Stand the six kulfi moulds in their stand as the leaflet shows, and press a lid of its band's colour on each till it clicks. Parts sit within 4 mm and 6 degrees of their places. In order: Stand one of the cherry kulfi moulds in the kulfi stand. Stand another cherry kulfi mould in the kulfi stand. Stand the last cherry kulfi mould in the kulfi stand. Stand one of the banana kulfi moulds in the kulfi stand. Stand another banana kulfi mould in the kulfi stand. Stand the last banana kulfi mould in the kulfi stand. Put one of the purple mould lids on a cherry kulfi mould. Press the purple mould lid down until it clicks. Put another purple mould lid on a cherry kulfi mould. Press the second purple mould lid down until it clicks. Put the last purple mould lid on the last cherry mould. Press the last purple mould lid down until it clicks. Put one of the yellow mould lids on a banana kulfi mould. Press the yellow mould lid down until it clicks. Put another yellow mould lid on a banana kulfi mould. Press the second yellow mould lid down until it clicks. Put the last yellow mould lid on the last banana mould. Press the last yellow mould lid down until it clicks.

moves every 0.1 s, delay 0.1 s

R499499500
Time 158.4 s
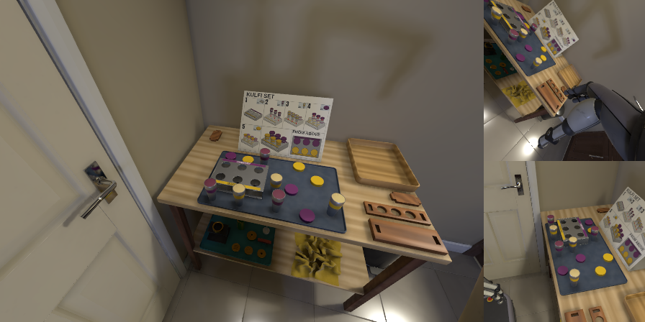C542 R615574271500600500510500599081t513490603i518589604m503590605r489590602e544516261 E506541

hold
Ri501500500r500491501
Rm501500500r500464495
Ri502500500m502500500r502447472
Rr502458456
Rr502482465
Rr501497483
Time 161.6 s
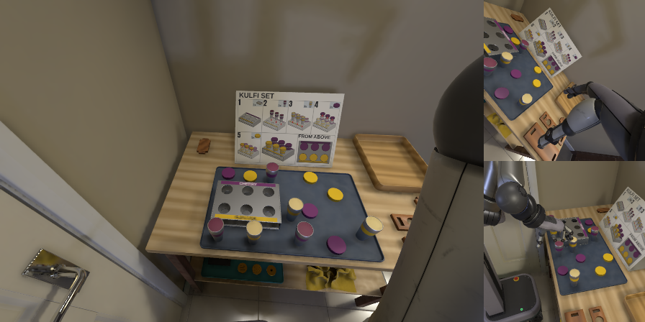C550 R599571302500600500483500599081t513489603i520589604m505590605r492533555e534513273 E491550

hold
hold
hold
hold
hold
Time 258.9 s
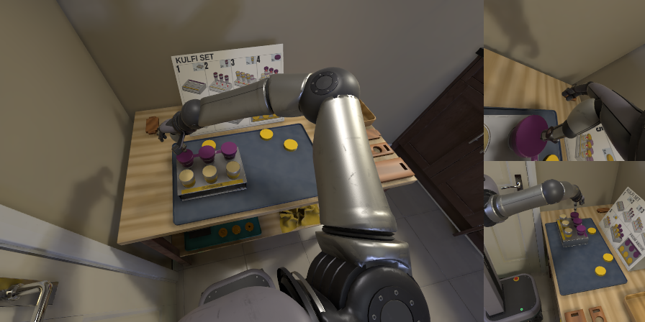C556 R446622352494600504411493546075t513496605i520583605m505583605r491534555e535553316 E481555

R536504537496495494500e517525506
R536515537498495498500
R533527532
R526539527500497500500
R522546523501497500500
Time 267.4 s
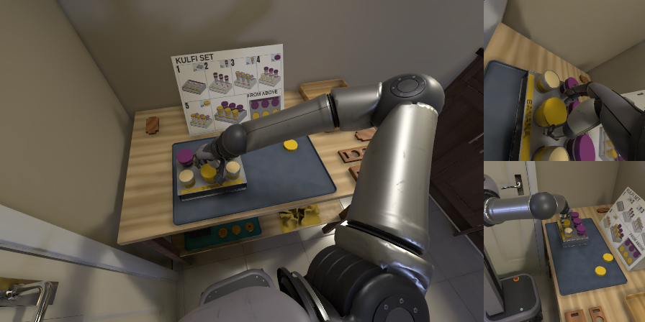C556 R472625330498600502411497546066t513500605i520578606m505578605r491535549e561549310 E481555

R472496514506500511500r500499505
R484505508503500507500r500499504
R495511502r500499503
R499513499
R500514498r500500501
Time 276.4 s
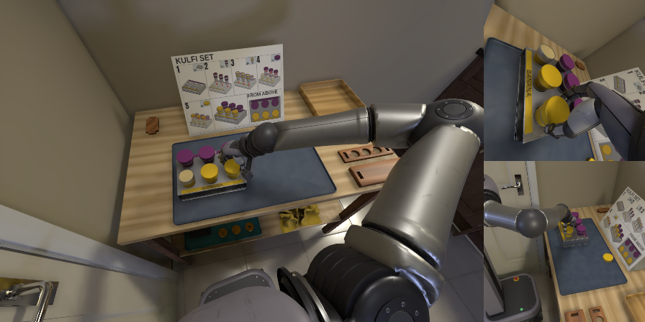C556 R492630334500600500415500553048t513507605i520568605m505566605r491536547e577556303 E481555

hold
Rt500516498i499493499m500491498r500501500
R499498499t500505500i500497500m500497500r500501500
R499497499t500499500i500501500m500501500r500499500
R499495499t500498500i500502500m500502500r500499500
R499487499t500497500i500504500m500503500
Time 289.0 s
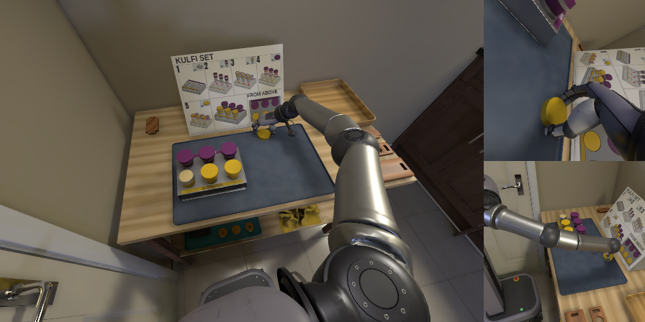C556 R521651389497599515401495516050t513506604i520569605m505568605r491534555e559584313 E481555

Rt501521498m500491498r500500497
Rt501522497i499488499m500489498
Rr500500498
R499498499r500500498
R500491497r500500498
R500483496499500500500
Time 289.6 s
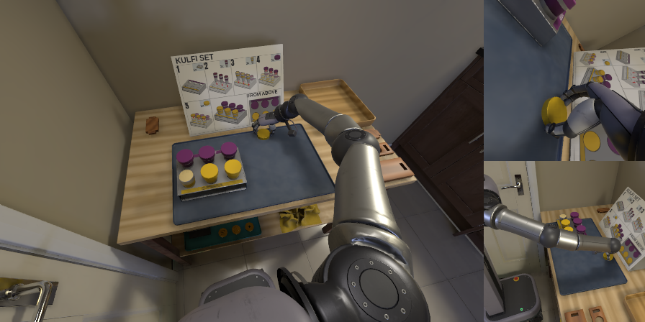C556 R520651389497599515401495516047t513508605i520568605m505567605r491534551e560583313 E481555

R500479497496503499500m500491498r500501498
R499481499492506499500t501518496i499489498m500491498
R498483501489508498500t501511498i500491499m500492499r500501498
R497483500488507499500t500508498i500492499m500492499r500501499
R490481492492506499500t499494504i501500502m500500503r500499507
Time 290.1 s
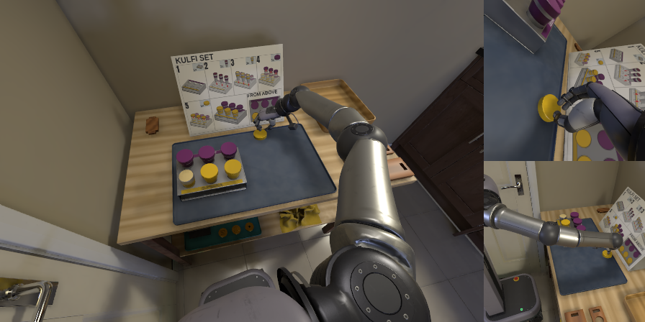C556 R521644388499600505403498523006t514533601i519551603m505552602r491535548e559579314 E481555

R490486490t498493504i501501502m500500503
Rt499495503i501499501m500499502
Rt500502501i500496500m500496500
Rt500505500i500495500m500495500
Rt500505500i500496500m500495500
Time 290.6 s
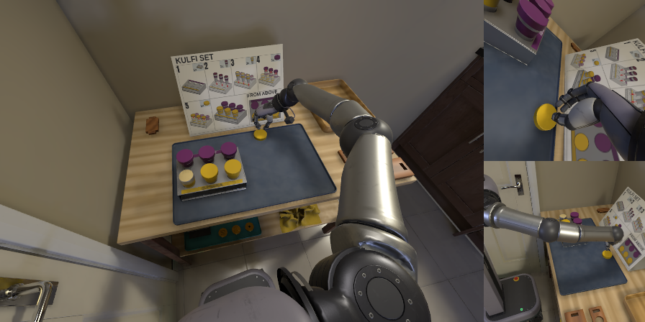C556 R518640386500600500404500528007t513529605i520549605m505549605r491534555e561575314 E481555

Rt500502500i500498500m501500500
R499501499502496500500t500488500i500512500m500512500
R499504500504491499500t500479500i500519500m500521500
R498506501506486499500t500473500i500526500m500524500
R498507502507484499500t500474500i500526500m500524500
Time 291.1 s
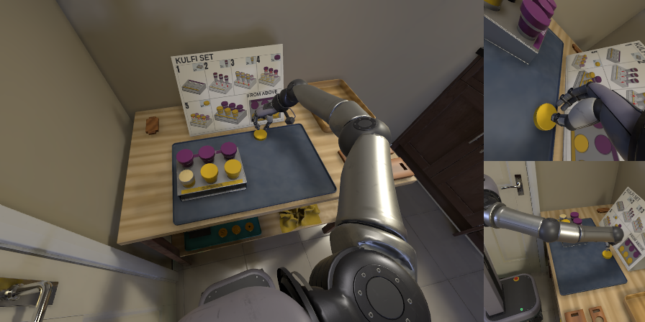C556 R518641387501600504402500519039t513514605i520565606m505566606r491534555e559577314 E481555

R498507502508484499500
R498507501508484499500
R499505500506488499500
hold
hold
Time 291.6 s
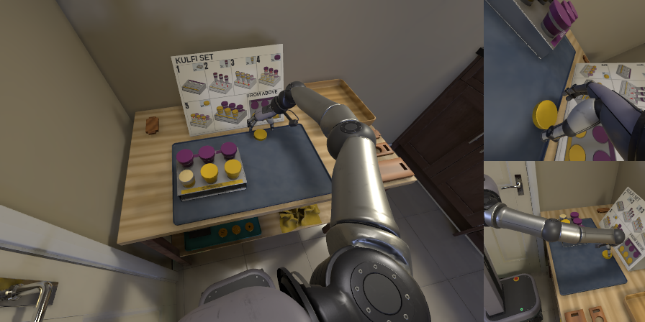C556 R518644388500599514400500499073t513496605i520582605m505582605r491534555e555580315 E481555

R499499499500499500500
hold
hold
hold
R500499499
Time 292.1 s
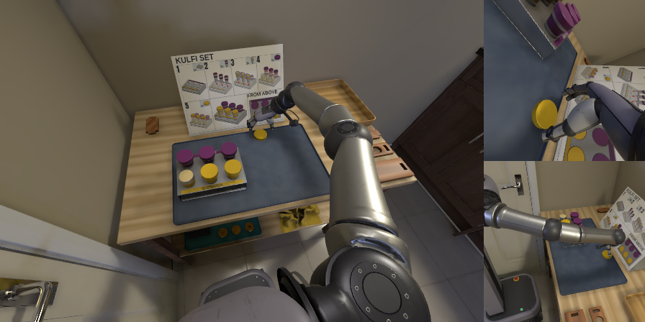C556 R518644388500599514400500498073t513496605i520582605m505582605r491534555e555580315 E481555

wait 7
R500509499t500504500i500496500m500495500
R500518499
R499523499i500496500m500495500
R500520500t500503500i500496500m500495500
R499512499t500503500i500496500m500495500
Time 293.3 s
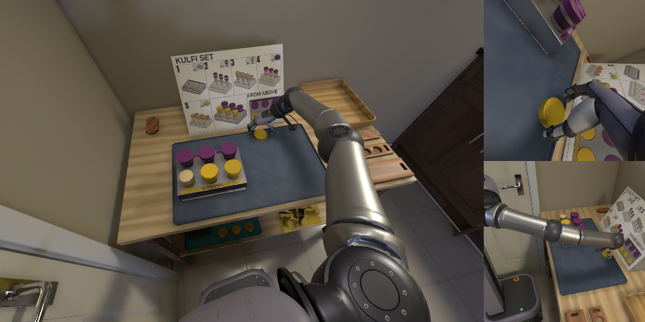C556 R518651388500599514400500498063t513501605i520577606m505575605r491534555e551585316 E481555

Ri500496500m500495500
Rt500503500i500496500m500495500
Ri500496500m500495500
R500499499t500503500i500496500m500495500
Rt500503500i500496500m500495500
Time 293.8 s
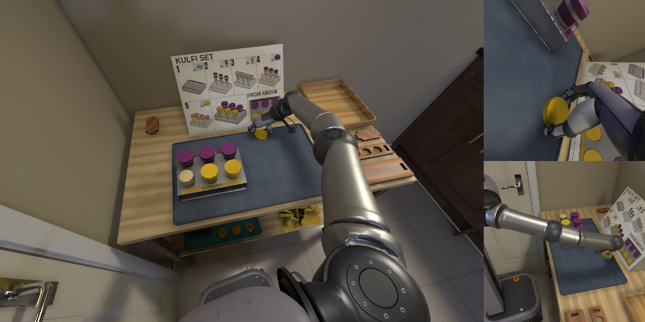C556 R518652388500599514400500498053t513504605i520570606m505568606r491534555e550586316 E481555

Rt500498500i500495500m500500499
Ri500495500
Ri500495500m500501500
Rt500508500i499498500m500496500
Rt501517499i499496499m500492499r500500498
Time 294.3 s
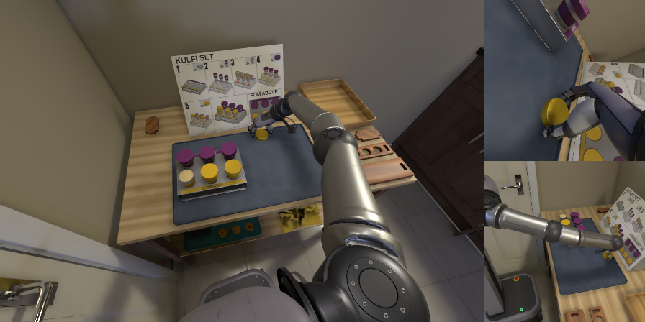C556 R518652388500599514400500498052t513502605i520566606m505568605r491534555e550586316 E481555

Rt501523498i499492498m500490497
Rt501520499m500491498r500500498
Rt501521498i499488499m500488498r500500498
R500495498r500500498
R499490497r500500498
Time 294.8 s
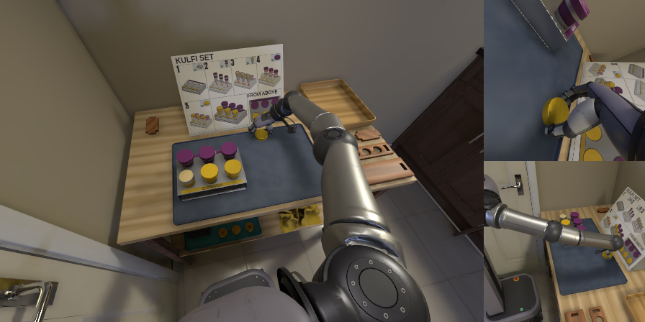C556 R518652388500599514400500498048t513505605i520566606m505566605r491534552e551586316 E481555

R498483497
R494477495500501500500m500489497r500501498
R486471486500503500500
R476466476500506500500
R469463467500507500500r500501498e535466487
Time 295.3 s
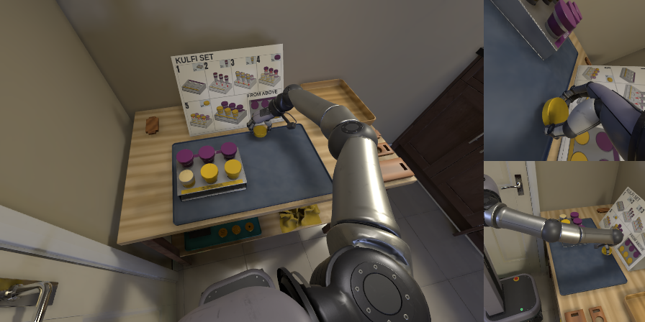C556 R514642384501599514400500501048t513505605i520566606m505566606r491535549e560576314 E481555

R464461463500508500500e528468487
R462461462500508500500
R461462462500508501500
R461466461500508501500
R460472459499509501500
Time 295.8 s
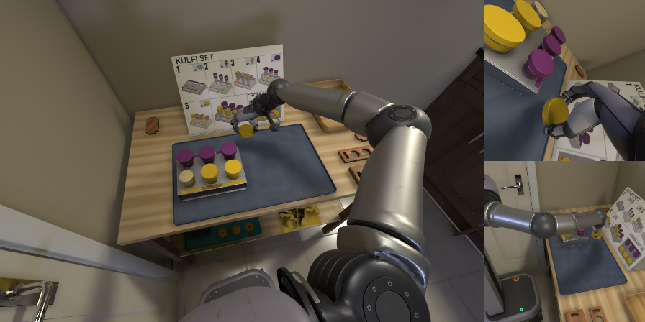C556 R498626368502599515401500513048t513505605i520565606m505566606r491536548e569562309 E481555

R457481457499510500500
R455490455499510500500e483467499
R453495454500510500500e473464500
R453497454500510500500e463460499
R454497454499510501500e454457497
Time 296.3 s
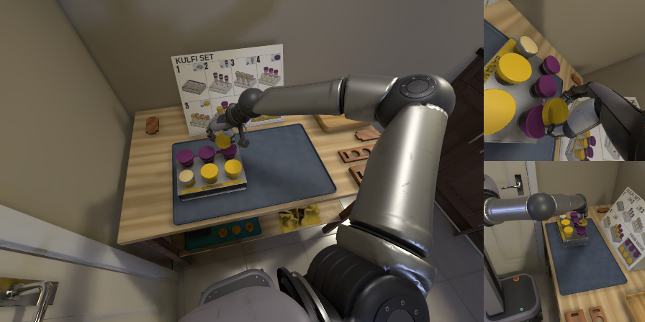C556 R479621349504599514404500528048t513505605i520565606m505566605r491536548e560546308 E481555

R454498453499511501500e452464496
R454498453499511501500e456477498
R455498455500511500500e460489501
R462497462500509500500
R470498471500507501500
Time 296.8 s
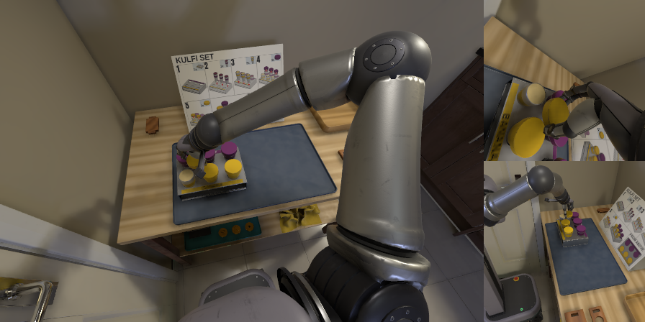C556 R460620329507599513409501542048t513505605i520565606m505566605r491536548e541536308 E481555

R482498483
R492499492
hold
hold
hold
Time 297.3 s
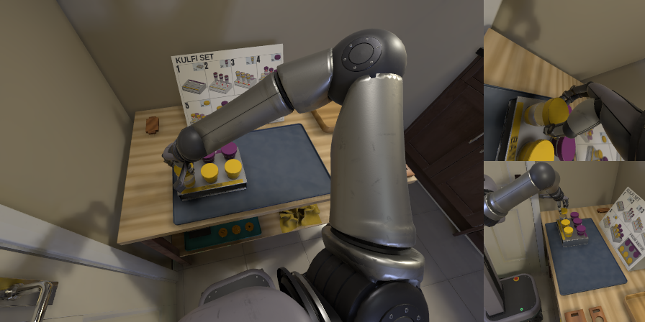C556 R456620325506599513411500545048t513505605i520565606m505566605r491536548e537536308 E481555

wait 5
R500500500
hold
hold
R498511498
R497521497
R498525497
R499521498
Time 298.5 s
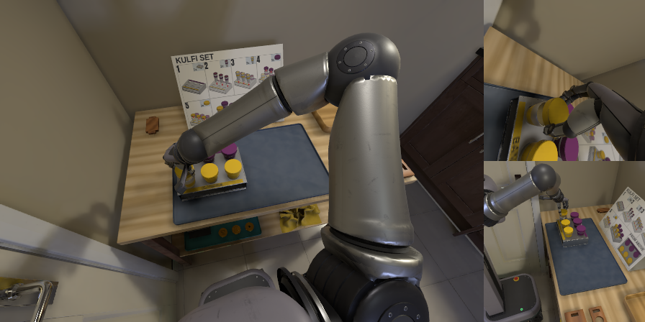C556 R455624325506599512411500545048t513505605i520565606m505566605r491536548e536539310 E481555

R500515499
R500510499
R499506499
hold
hold
